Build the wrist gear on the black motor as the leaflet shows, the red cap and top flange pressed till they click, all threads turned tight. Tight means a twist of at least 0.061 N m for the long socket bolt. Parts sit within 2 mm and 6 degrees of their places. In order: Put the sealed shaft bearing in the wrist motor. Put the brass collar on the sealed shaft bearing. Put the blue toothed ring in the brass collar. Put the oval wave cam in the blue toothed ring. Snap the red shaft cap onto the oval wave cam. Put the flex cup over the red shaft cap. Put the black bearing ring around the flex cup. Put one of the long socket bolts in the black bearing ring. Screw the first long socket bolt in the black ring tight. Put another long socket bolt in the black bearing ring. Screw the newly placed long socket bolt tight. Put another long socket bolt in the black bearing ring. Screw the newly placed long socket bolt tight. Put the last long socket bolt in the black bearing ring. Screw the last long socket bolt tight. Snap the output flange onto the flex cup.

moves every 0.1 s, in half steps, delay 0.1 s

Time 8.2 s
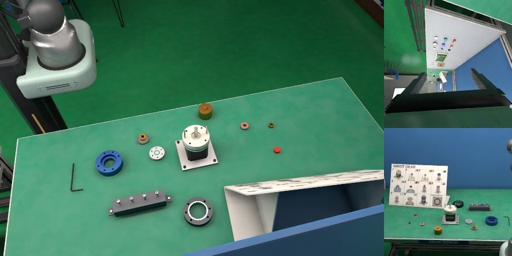C552 R372606380435565460555504416110e370543480

hold
R517502505497504494500
R541506514492512485500
R569510524488518475500
R586512529486524468500
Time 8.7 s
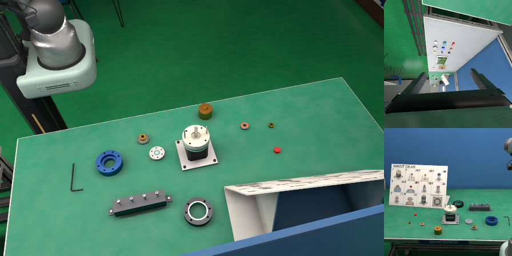C552 R378607382438568462549496413110e370543480

R596514533486528465500
R600514534488528464500
R600514534489530465500
R599514533489532465500
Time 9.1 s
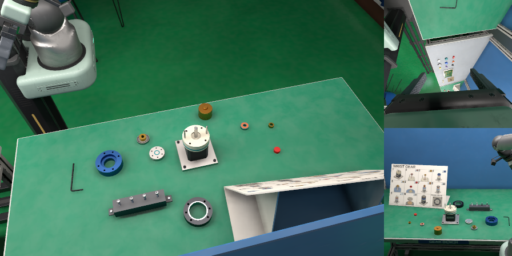C552 R400610390450579466527476407110e373542478

R601514532492534465500
R600514534493534466500
R600514534493534466500
R600514534495534465500
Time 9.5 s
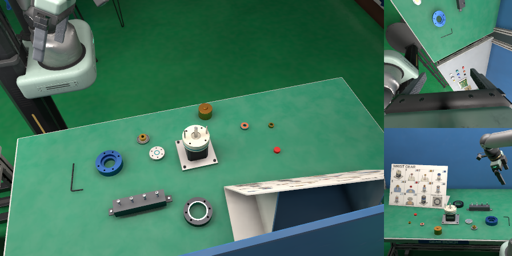C552 R422613397463588471495467406110e378541474

R600514534498536468500
R601512532499536469500
R603512534499536469500
R600512534500538467500
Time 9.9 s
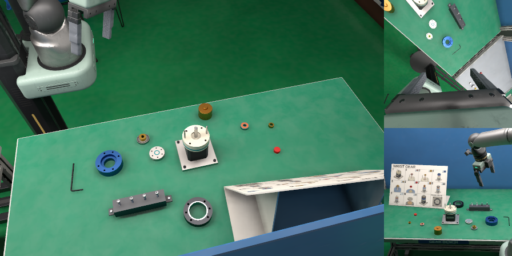C552 R447616406481596478457471414110e386541470

R600512534502538469500
R600512534505538472500
R599512533508538471500
R597510531508536471500
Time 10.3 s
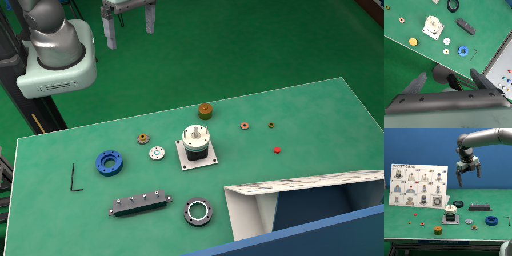C552 R467619413494598483432484428110e392541467

R581508527506532476500
R561506519505524483500
R537504510504514490500
hold
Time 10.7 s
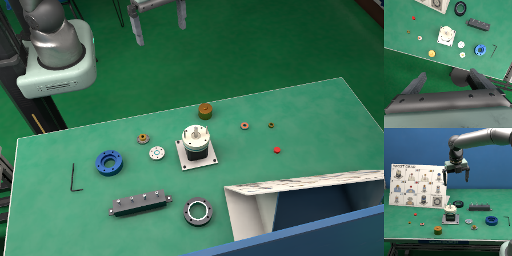C552 R483620418506599488417499444110e399542464

hold
hold
R500500500
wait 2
R503504500499498499500
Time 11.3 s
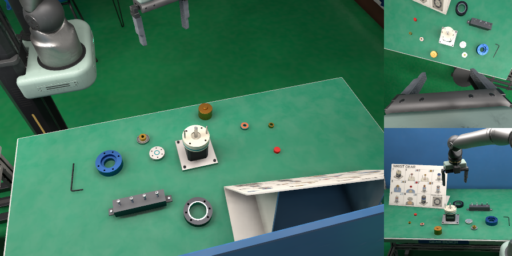C552 R483620419507599488416500445110e400542464

R517522497500492497500
R537544493500486494460
R553566490498480493460
R562576493498476493460
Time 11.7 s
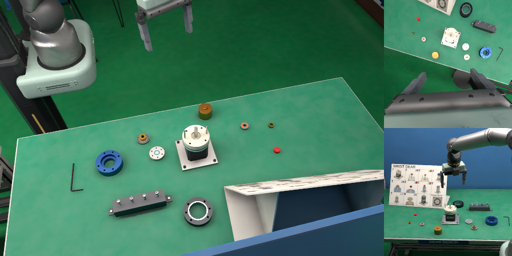C552 R488625418510599489420502440101e403543463

R566580491497474492472
R568582490495474490500e558524462
R568582490495474490500
R568582490495474490500
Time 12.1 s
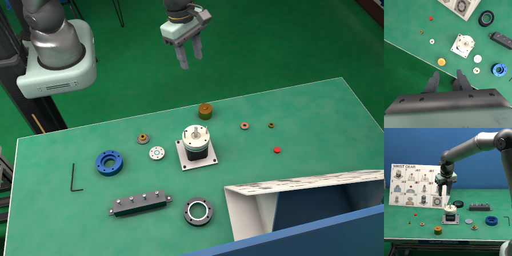C552 R502643416518598489433504426043e416547456

R568582492495476490500
R566580491495476490500
R568580490494474489500
R568582490494474489500
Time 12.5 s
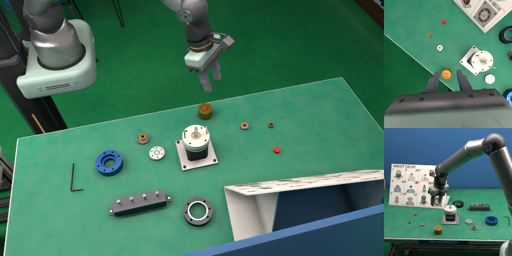C552 R517661414526596491448506414043e431556447

R568582490493476490500
R568580490491476489500
R566580491491476489500
R562576490493478490500
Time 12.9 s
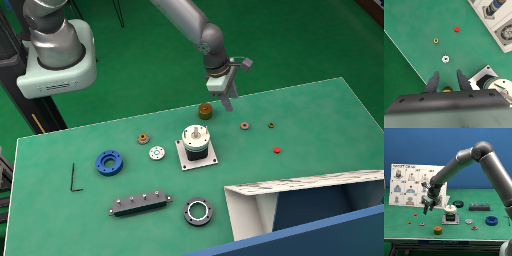C552 R532679412535593491466504406043e444568439

R551560493494482492500
R535542495494486495500
R517520497496492496500
R506506500
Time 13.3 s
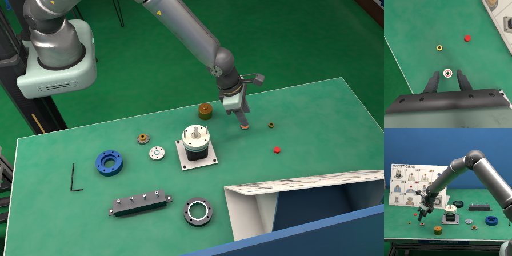C552 R543693410541591492480501402043e453580433

hold
hold
hold
R499520501
R499540504
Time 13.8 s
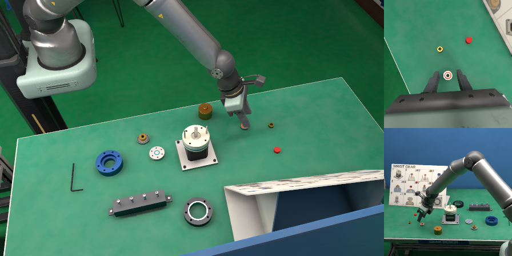C552 R544694410542590492481500402043e453581433

R500542503501502501500
R499534501
R500520500
hold
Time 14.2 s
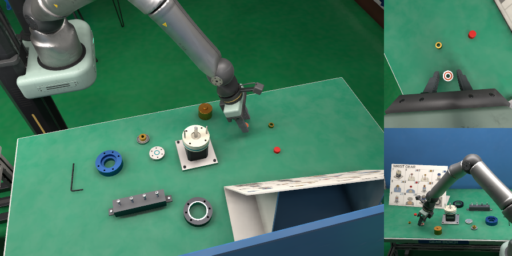C552 R543702410541591492480501402043e457585432

hold
hold
R500500500500500500460
R500500500500500500460
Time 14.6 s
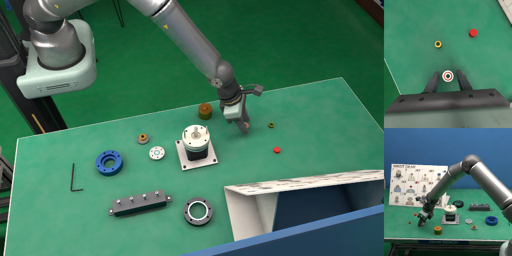C552 R543703410541591492480501402043e457586432

R500500500500500500469
hold
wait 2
R499474499
R493446496
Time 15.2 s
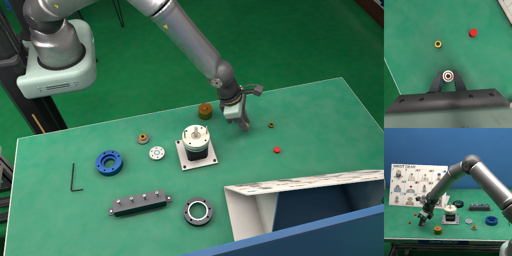C552 R543702410541591492480501402026e457586432

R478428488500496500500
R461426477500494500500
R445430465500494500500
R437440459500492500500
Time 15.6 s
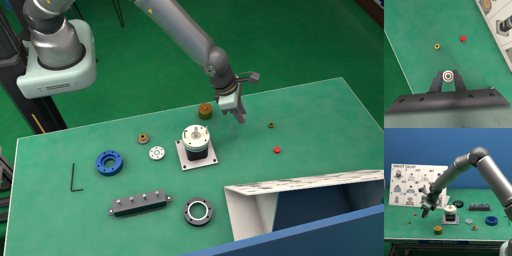C552 R537686406542590493483500401026e448576431

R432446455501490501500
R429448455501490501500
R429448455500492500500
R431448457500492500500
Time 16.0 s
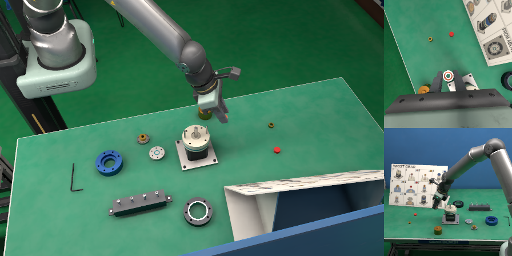C552 R522674396542591496490500401009e431567424

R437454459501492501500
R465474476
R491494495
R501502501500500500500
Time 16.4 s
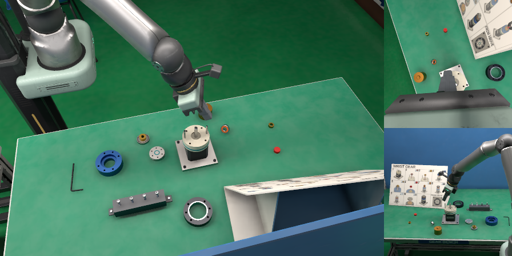C552 R511666390542591498494500400000e418562421

hold
hold
R516522515500504500500
R531546532500508500500
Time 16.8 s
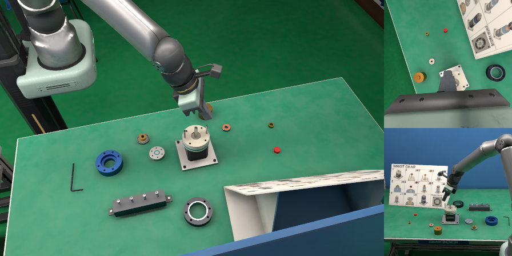C552 R512667390542591497493500400000e418562421

R542566545499512501500
R548574551499514501540
R551576554500514500540
R550574550500514500536
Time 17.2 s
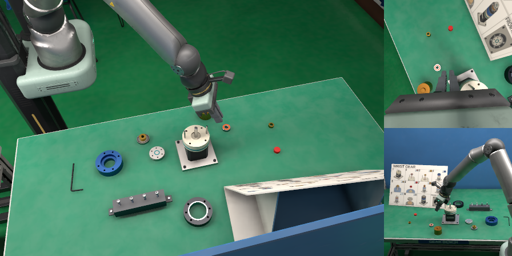C552 R521682400541591494484500401022e432566425

R539560540500512500500
R528540529500508500500
R512518514
hold
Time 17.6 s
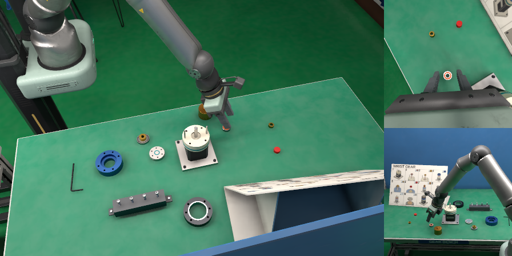C552 R529693408540591491477501403043e446573432

hold
R500500500
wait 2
R496520502
R494540503499502501500
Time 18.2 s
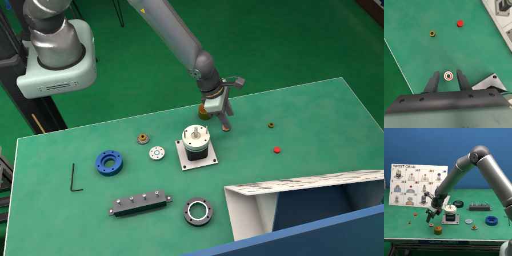C552 R529694408541591491477501403043e447574432

R496544502
R499534501
R499520499
hold
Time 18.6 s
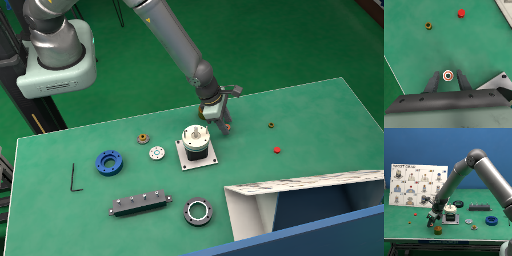C552 R528703409540591490476500403043e451578432

hold
R500500500500500500460
R500500500500500500460
R500500500500500500466
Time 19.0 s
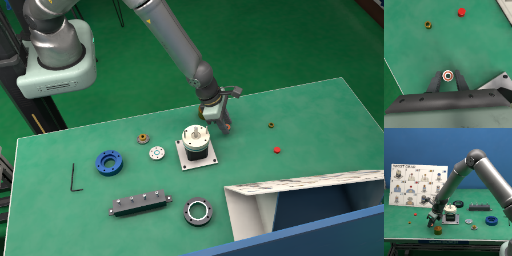C552 R528703409540591490476500403026e451579432

hold
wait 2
R500472500
R497440497
R490418490500496500500
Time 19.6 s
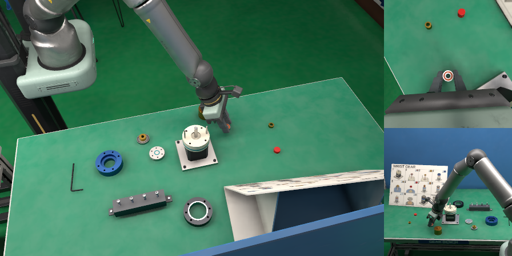C552 R528699409540591490476500403026e448575433

R483410484500494500500
R468412470500492500500
R456420462500490500500
R446434449501488501500
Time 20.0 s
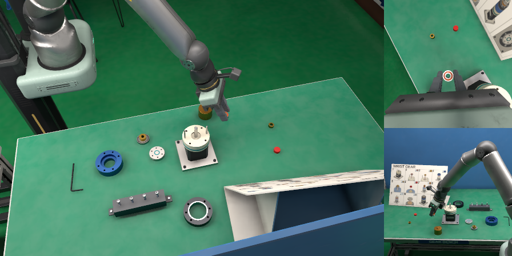C552 R524682405540591491480499402026e438566432

R440446441501484501500
R439458440501484499500
R442466445501486499500
R456480459500490500500
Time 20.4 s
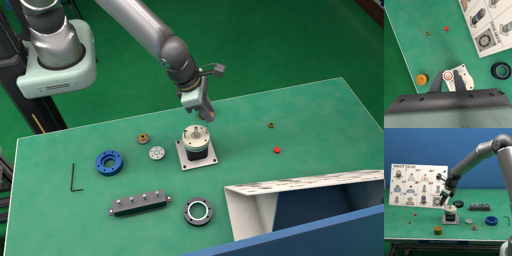C552 R511669392541591496491500400026e421561424

R471496473500492500500
R484514485
R491522492500498500500
R497516497
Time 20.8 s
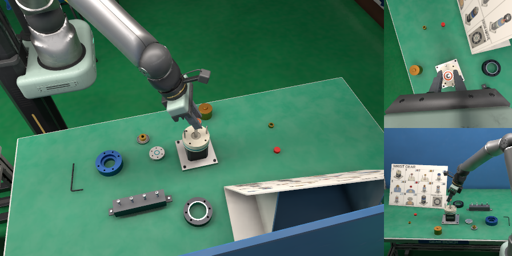C552 R504667386542591499497500400026e414561419

R499506499
hold
hold
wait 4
R503502500
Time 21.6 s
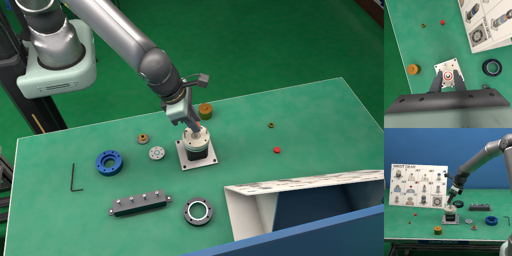C552 R503670385541591499497500400026e414562418

hold
R501504501
R499506501
R500510500
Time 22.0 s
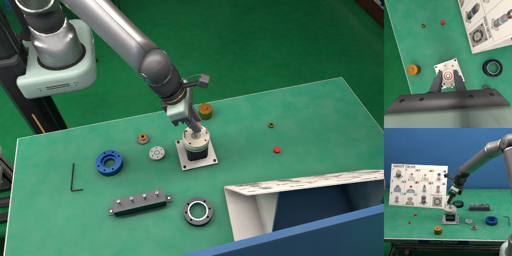C552 R504670385541591499497500400026e414562418

R500510500
R500500500
hold
hold
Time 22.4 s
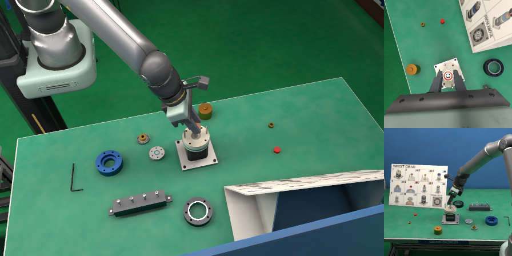C552 R503671385541591499497500400026e415563417

R501500499
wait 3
R501502499
R501504499
R503506500
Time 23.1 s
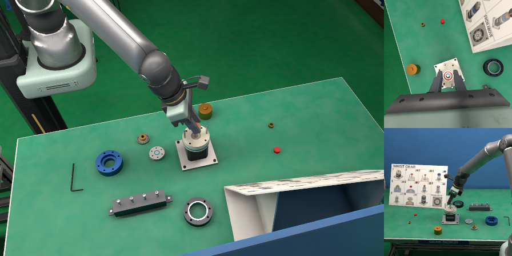C552 R503671385541591499497500400026e415563417

R503508500
R501508499
R501506499
R503506500
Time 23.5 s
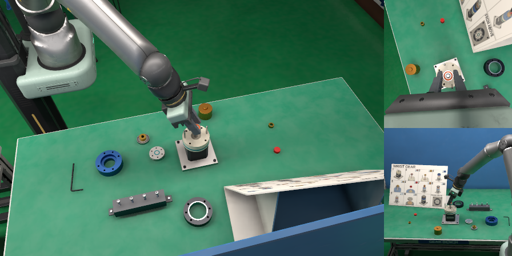C552 R503673385541591499497500400026e415563417

R503506500
R501506499
R501506499
R501506499
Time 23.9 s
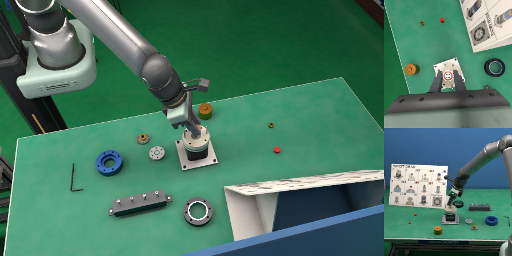C552 R503674385541591499498500400026e416564417

hold
R503504500
R503506500
R501506499
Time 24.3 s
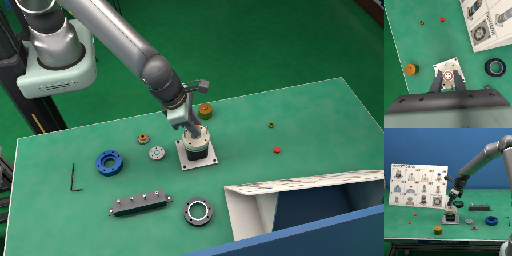C552 R503674385541591499497500400026e416564416

R501506499
hold
R501504499
R501504499
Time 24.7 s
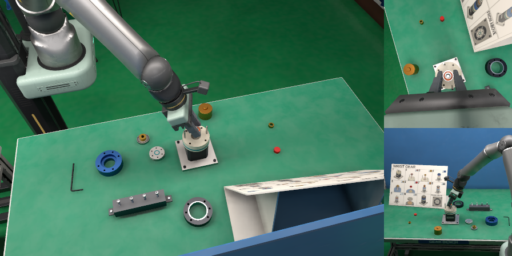C552 R503675385541591499498500400026e416564416

R501504499
R501506499
R501506499
R501506499
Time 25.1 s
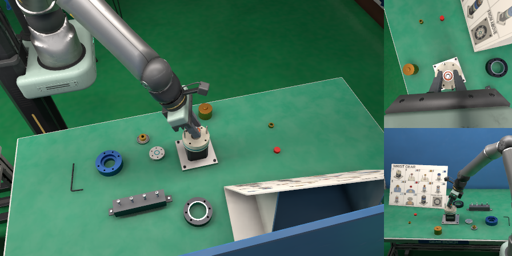C552 R503676385541591499498500400026e416565416

R501506499
R501506499
R501504499
R501504499
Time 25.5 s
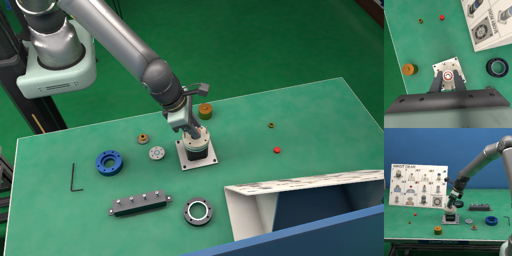C552 R503677385541591499498500400026e417565415

R501506499
hold
R501508499
hold
R500508500
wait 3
R499508501
R500508500
hold
R497508500
R499508501
R501508501
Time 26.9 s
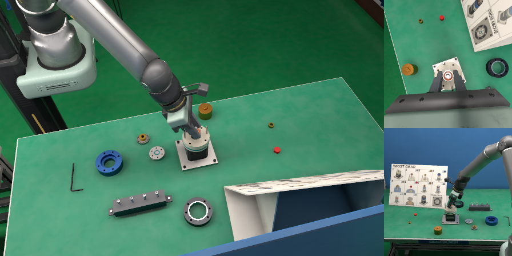C552 R503677385542591498497499400026e417565415

hold
R501508499
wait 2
R501508496
R498508496
hold
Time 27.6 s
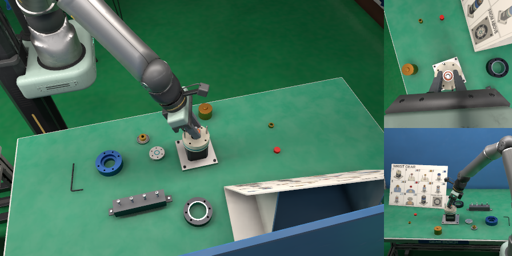C552 R503677385541591499498500400026e417565415

R497508497
hold
R497506500
R497502500
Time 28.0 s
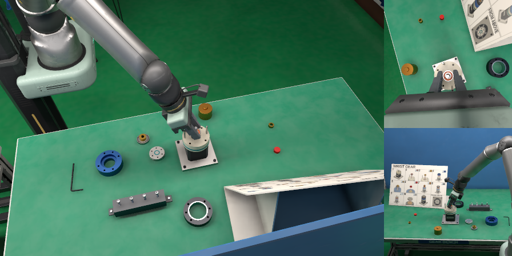C552 R503678385542591499498500400026e417566415

R499504499
R499506499
R499506499
R500506500
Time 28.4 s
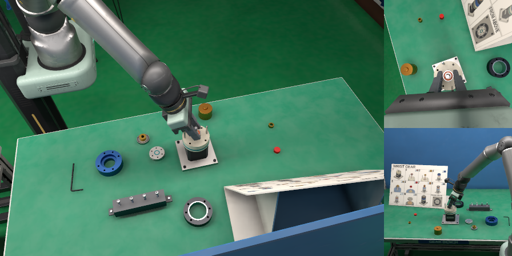C552 R503679385542591499497500400026e417566414

R500508500500500500500
R500506500
R500506500
R500506500
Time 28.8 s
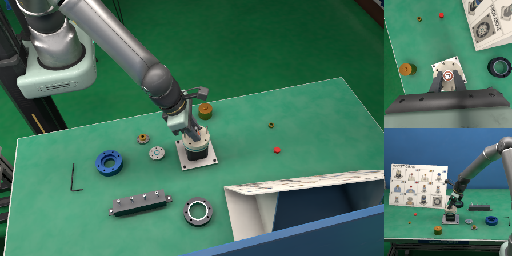C552 R503680385542591499497500400026e417567414

R500508500
hold
R500510500500500500500
hold
R500508500501500499500
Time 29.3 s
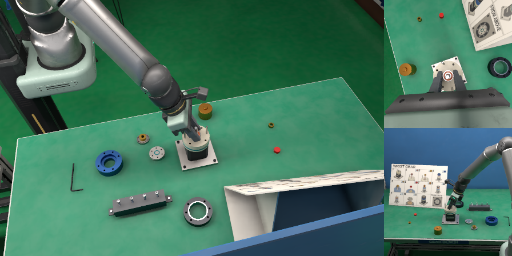C552 R503680385542591499497500400026e417567414

hold
R499506501
R500500500500500500500
hold
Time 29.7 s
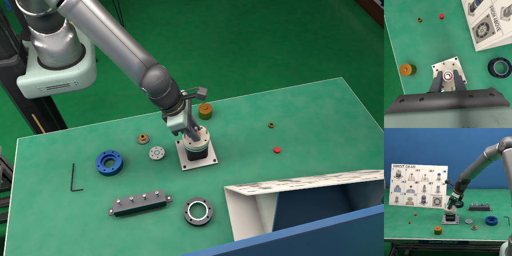C552 R503680385543590499497500400026e417567413

hold
hold
hold
R500500500500500500510
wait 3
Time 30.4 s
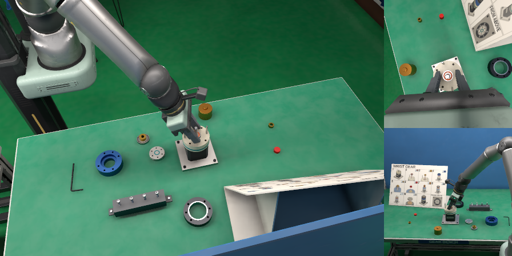C552 R503680385543590499497500400036e417567413

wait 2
R503474500
R507446501
R523438511500504500500
R543448519500506500497
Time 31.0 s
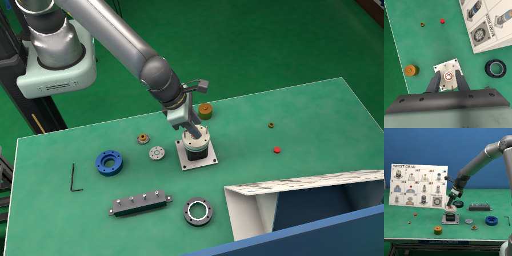C552 R505673386543590499497500400036e415564416

R567476528500508500500
R583504532500512500500
R590524536500512500500
R589530537500512500500
